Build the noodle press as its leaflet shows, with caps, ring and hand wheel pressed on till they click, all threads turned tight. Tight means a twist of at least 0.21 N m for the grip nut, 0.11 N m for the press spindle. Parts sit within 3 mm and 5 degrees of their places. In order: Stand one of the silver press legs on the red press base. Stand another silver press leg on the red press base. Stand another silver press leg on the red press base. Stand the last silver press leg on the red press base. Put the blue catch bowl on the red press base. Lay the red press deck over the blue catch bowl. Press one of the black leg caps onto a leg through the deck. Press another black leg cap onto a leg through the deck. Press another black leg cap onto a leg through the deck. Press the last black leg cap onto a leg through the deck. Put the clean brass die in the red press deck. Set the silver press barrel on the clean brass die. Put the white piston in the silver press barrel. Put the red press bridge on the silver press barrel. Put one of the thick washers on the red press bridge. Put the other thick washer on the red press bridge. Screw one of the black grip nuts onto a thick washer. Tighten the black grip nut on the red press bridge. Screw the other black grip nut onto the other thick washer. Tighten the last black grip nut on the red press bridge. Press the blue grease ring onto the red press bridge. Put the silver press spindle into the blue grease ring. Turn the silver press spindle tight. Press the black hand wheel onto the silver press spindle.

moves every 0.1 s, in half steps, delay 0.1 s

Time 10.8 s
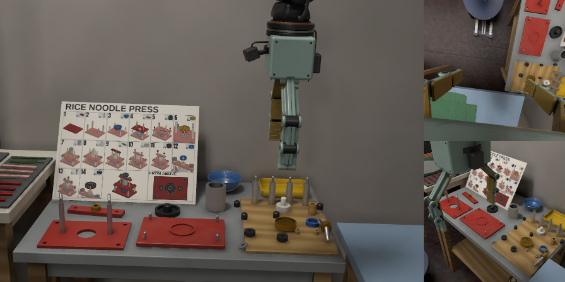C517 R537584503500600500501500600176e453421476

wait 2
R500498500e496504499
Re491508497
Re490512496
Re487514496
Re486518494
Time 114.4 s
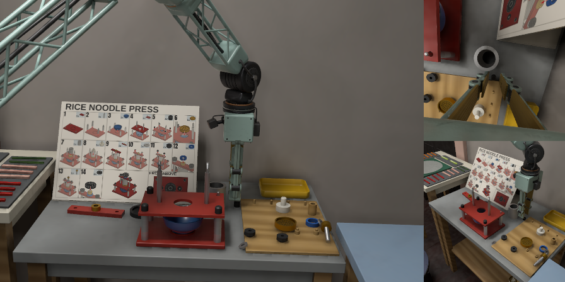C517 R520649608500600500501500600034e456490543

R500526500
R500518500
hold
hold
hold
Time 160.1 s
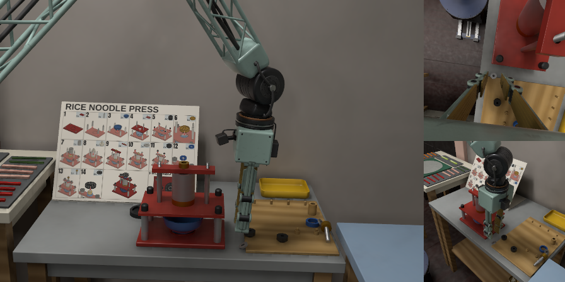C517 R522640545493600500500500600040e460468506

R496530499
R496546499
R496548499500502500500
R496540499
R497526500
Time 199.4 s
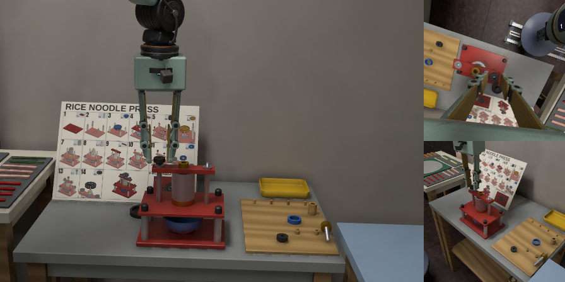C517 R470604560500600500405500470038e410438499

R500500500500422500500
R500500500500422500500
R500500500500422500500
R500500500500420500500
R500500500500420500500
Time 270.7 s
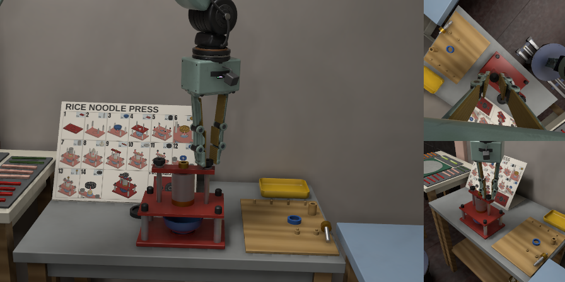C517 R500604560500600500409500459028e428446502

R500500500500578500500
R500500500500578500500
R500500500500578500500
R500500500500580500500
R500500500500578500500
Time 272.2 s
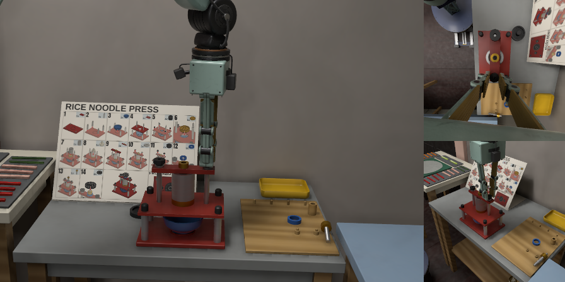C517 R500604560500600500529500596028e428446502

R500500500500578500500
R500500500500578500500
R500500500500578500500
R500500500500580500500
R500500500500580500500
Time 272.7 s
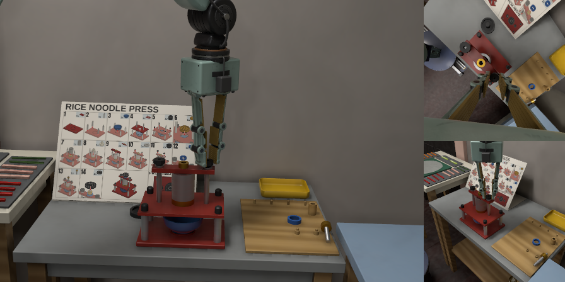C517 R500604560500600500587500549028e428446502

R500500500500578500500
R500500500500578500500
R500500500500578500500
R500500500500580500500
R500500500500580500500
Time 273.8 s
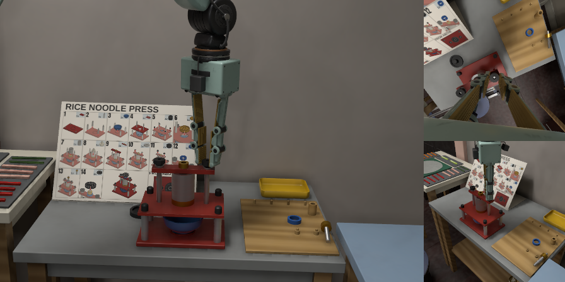C517 R500604560500600500583500444028e428446502

hold
hold
R500500500500498500500
R500500500500482500500
R500500500500462500500
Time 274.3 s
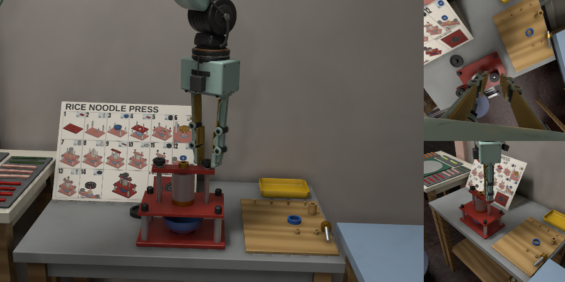C517 R500604560500600500586500449039e428446502

R500500500500442500500
R500500500500428500500
R500500500500422500500
R500500500500420500500
R500500500500422500500
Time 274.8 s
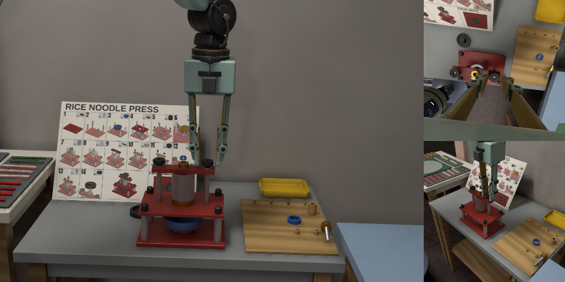C517 R500605560500600500599500513039e428446502

R500500500500424500500
R500500500500422500500
R500500500500420500500
R500500500500420500500
R500500500500422500500
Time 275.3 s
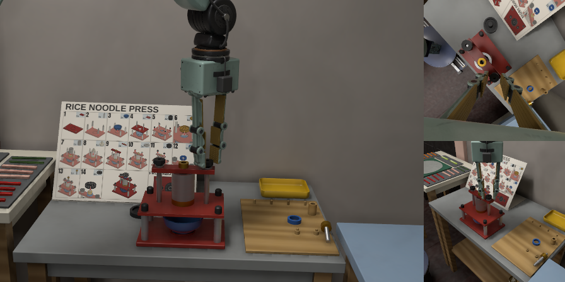C517 R500604560500600500563500578039e428446502

R500500500500422500500
R500500500500422500500
R500500500499422501500
R500500500499422501500
R501500501500422500500
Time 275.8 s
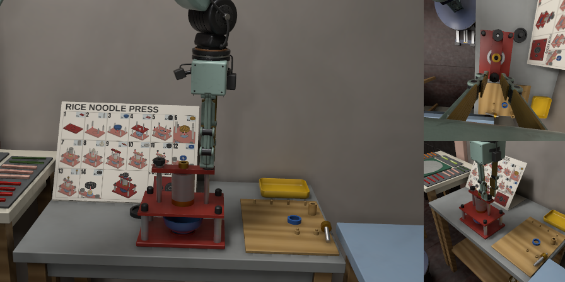C517 R500605560499600500492500600039e428446502

R500500500500422500500
R500500500500422500500
R500500500500422500500
R499498499500422500500
R500500500500422500500
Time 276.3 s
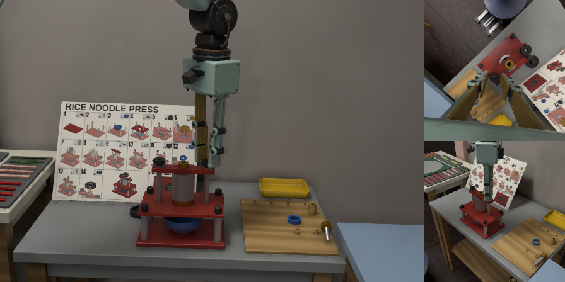C517 R500604560500600500425500567039e428446502

R500500500500422500500
R500500500500422500500
R500500500500422500500
R500500500500422500500
R500500500500422500500
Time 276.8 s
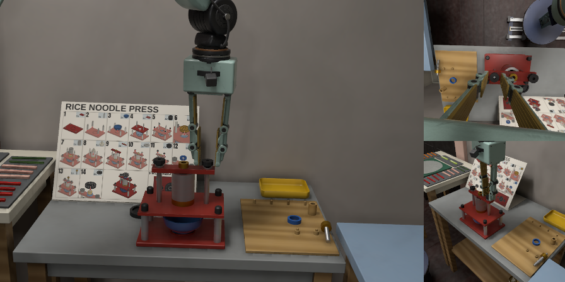C517 R500604560500600500400500497039e428446502

R500500500500422500500
R500500500500422500500
R500500500500422500500
R500500500500422500500
R500500500500422500500
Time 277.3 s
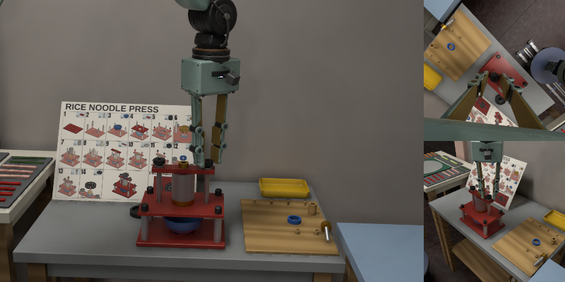C517 R500604560500600500429500429039e428446502

R500500500500422500500
R500500500500428500477
R500500500500456500500
hold
hold
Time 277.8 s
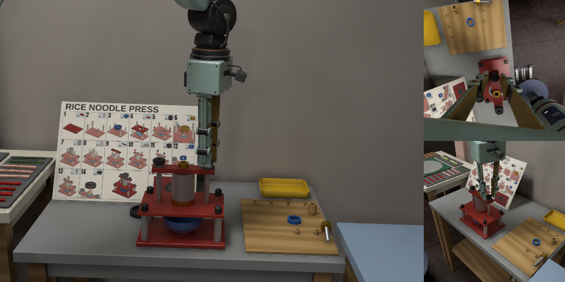C517 R500604560500600500472500404027e428446502

hold
hold
hold
hold
R500500500500518500500
R500502500500538500500
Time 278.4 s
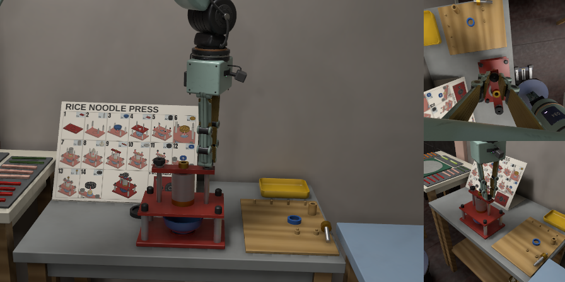C517 R500604560500600500466500406026e428446502

R500502500500558500500
R500502500500572500500
R500502500500578500500
R500502500500578500500
R500502500500578500500
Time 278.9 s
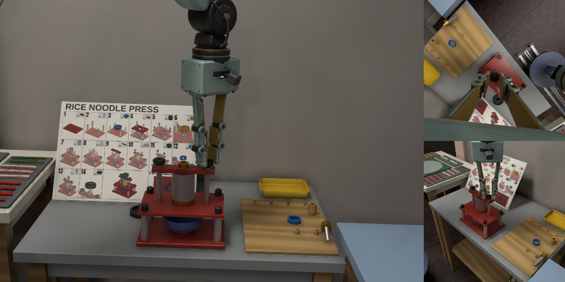C517 R500604560500600500415500447026e428446502

R500502500500578500500
R500502500500578500500
R500502500500578500500
R500502500500578500500
R500502500500578500500
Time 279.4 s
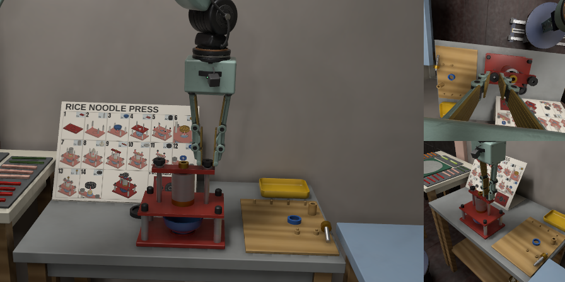C517 R500604560500600500402500519026e428446502

R500502500500578500500
R500502500500578500500
R500502500500578500500
R500502500500580500500
R500502500500578500500
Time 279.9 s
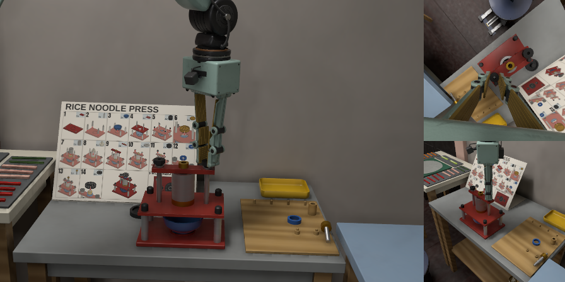C517 R500605560500600500442500582026e428446502

R500502500500578500500
R500502500500578500500
R500502500500578500500
R500502500500580500500
R500502500500580500500
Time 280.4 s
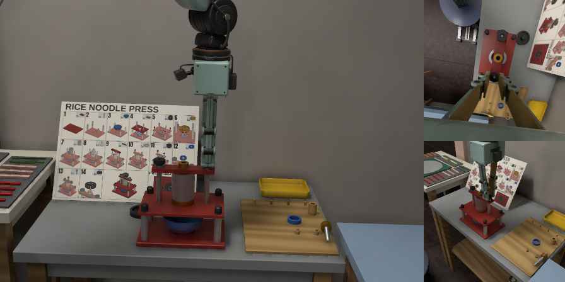C517 R500605560500600500513500599026e428446502

R500502500500580500500
R500502500500574500500
R500502500500546500500
hold
hold
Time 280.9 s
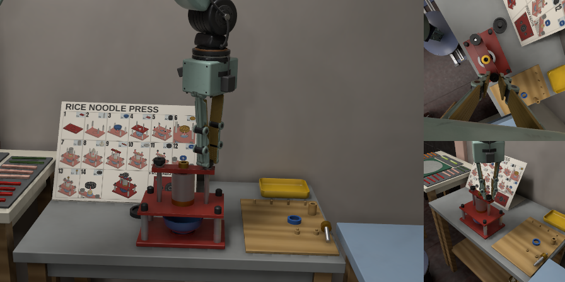C517 R500604560500600500558500581026e428446502

hold
R500502503500522500500
R500502503500538500500
R500502500500528500500
R500502500
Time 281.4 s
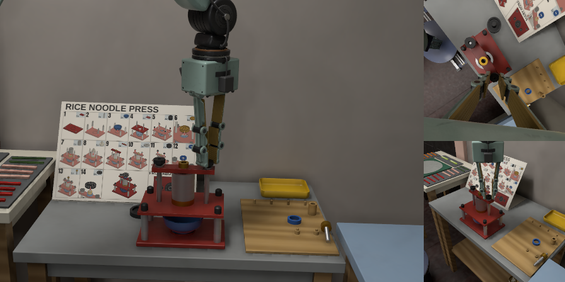C517 R500605560500600500570500571026e428446502

R501502501500506500500
hold
hold
R499502501500504500513
hold
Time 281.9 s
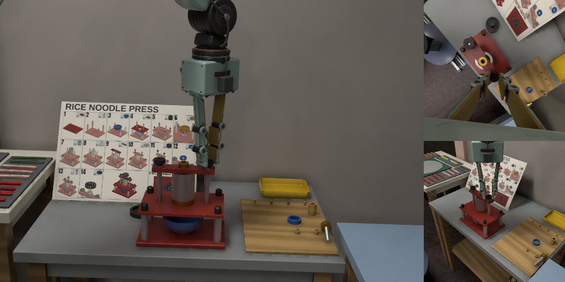C517 R500605560500600500571500570027e428446502

hold
hold
hold
hold
R501480499500500500514
R504462501
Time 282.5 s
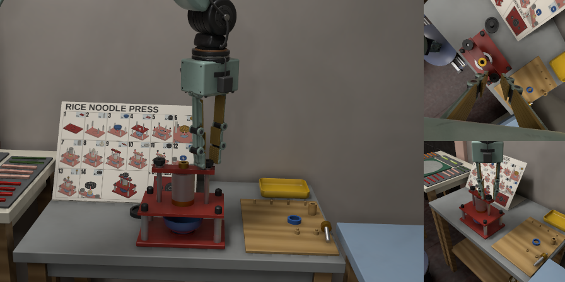C517 R500605560500600500572500569040e427446502

R514450506500494500500
R533458512500488500500
R557484519500480500500
R575520526499472501500
R588550530499468501500
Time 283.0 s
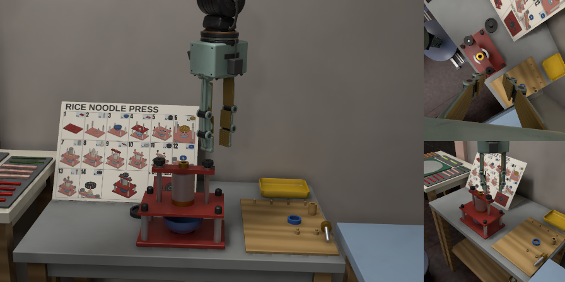C517 R509595563500600500563500577054e432449503

R588560530500468500500
R587562529503468497500
R585566530503468497500
R587564529501468496500
R587566529501468496500
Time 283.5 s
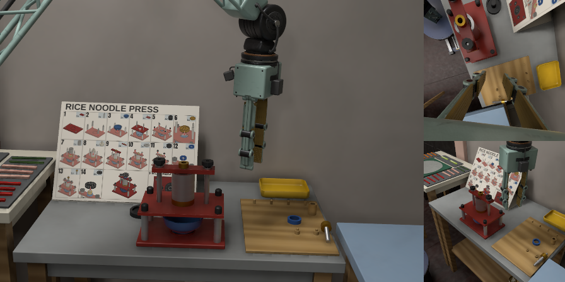C517 R533611571498600499537502593054e454467514

R584566529503470494500
R582568530504470496500
R577574528503472497500
R568580522501476496500
R548580517503482494500
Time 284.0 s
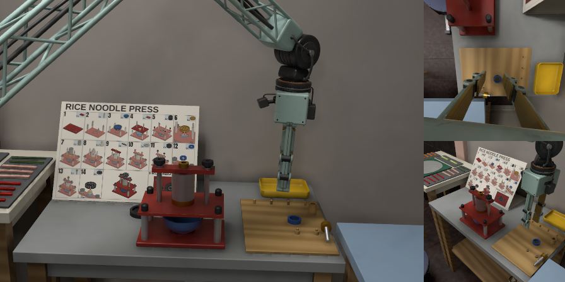C517 R555629578497600499510501599054e472490523

R531570511503488494500
R517554505503494494500
R509538503
R503516500
R500506500
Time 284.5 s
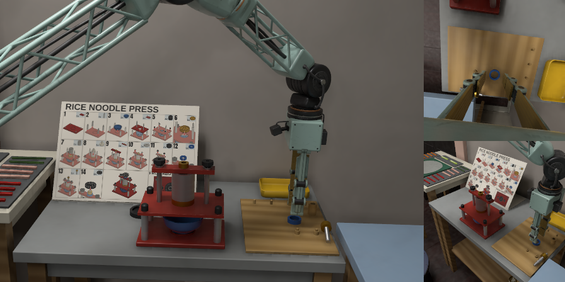C517 R561644580499600500503500600054e477498525

hold
hold
hold
hold
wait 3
R499516501
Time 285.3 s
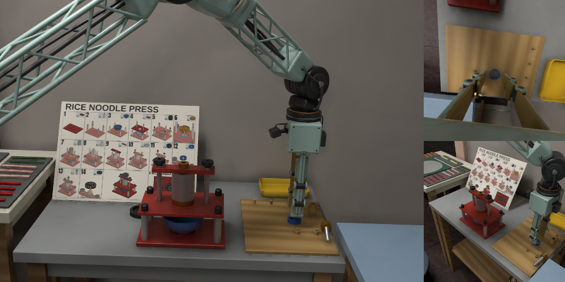C517 R561644580500600500503500600054e477497525

R499530501
R499534501
R499524499
R500512500
hold
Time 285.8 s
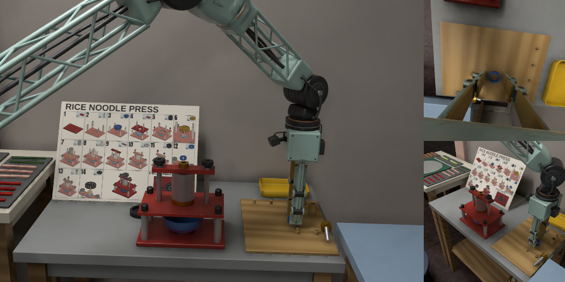C517 R560651580500600500503500600054e479501526

hold
R500500500500498500472
hold
R500500500500500500500
hold
hold
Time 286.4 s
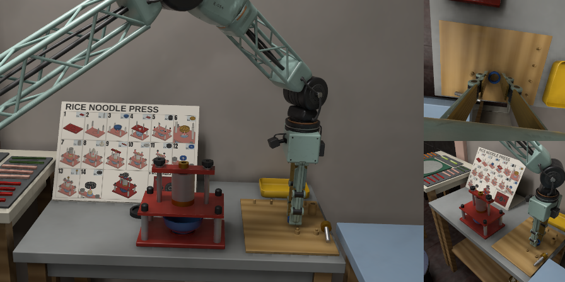C517 R560651581500600500502500600037e479501526

hold
hold
hold
R500480500
R500458500
R494428497
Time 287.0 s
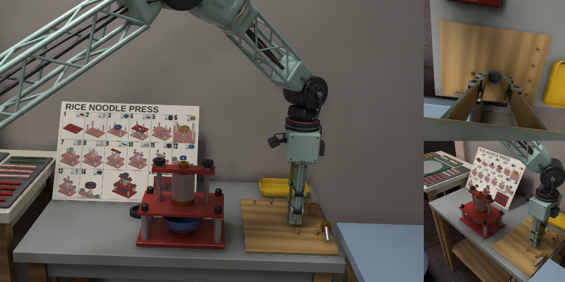C517 R560648580500600500502500600036e477498526

R487412496
R467402490
R449408486
R432420481
R419430477
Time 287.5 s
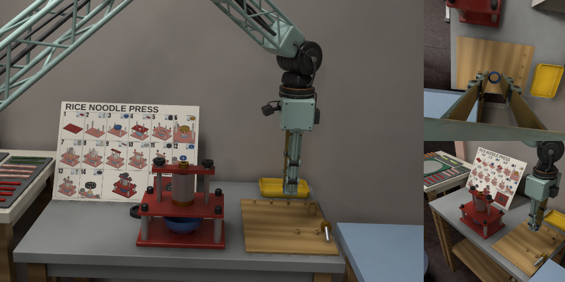C517 R552624578502600501502499600036e464479519

R412440475
R406446475
R405450474
R406450473
R406450473
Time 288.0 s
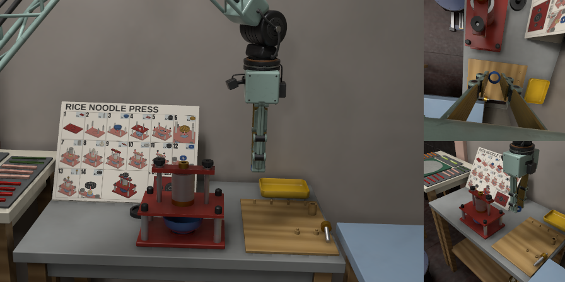C517 R527608572502600501502499600036e443458510

R405450474
R405450474
R405452474
R402458474
R408468474
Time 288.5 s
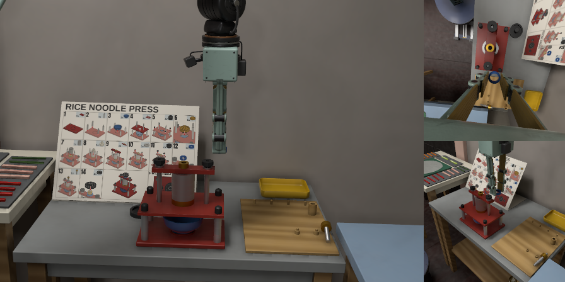C517 R501595565502600501502499600036e422443500

R421496478
R439522482
R467534490
R487528496
R497518500
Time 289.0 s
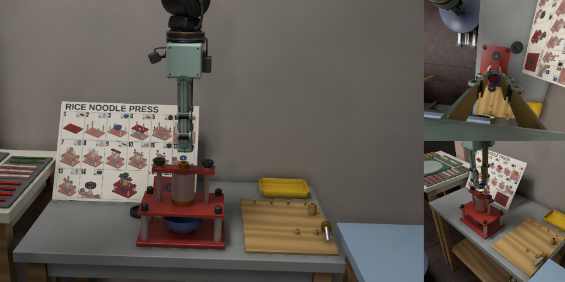C517 R485597560501600500502500600036e416440498

hold
hold
hold
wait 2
R499514499
R497528500
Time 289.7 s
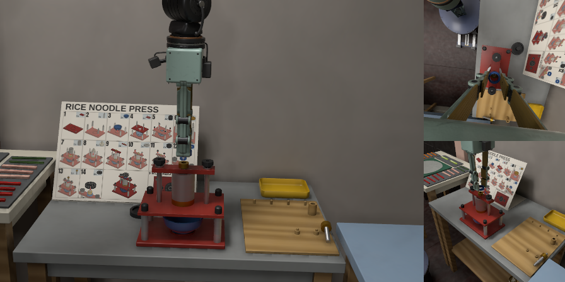C517 R485598560500600500502500600036e417440499

R499530501
R500520500
R500508500500500500500
hold
hold
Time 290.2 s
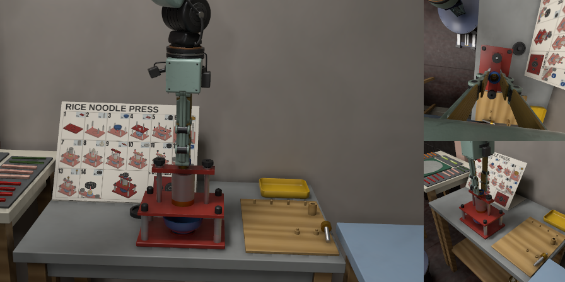C517 R485604560500600500502500600036e419442500

hold
R500504500
R500510500
R500512500
R500510500
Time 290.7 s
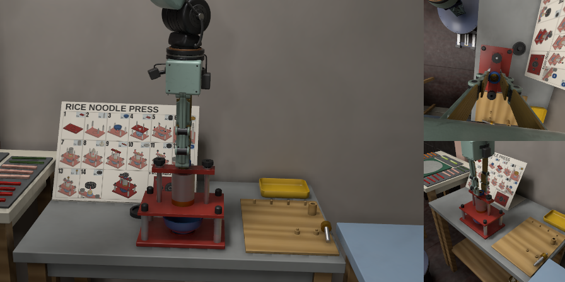C517 R485605560500600500502500600036e419442501

hold
R500502500
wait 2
R500510500
R500516500
R500520500
R500522500
R500522500
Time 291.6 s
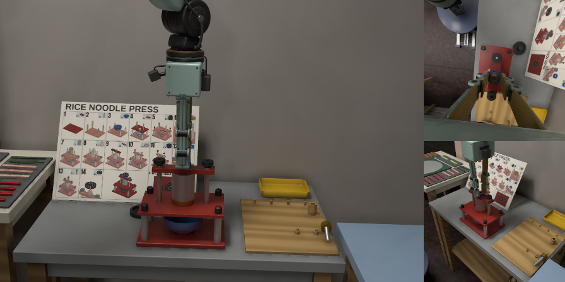C517 R485606560500600500502500600036e420443502

R500520500
R500512500
R500506500
R500504500
hold
hold
R500500500
R500498500
hold
R500496500
hold
hold
R500498500
R500500500500500500511
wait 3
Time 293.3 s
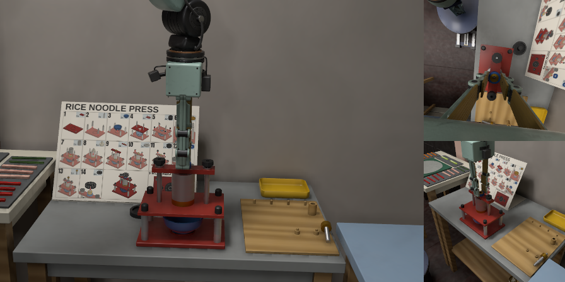C517 R485606560500600500502500600040e420442501

hold
hold
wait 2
R500482500500500500490
R503464500500498500500
R517448503500492500500
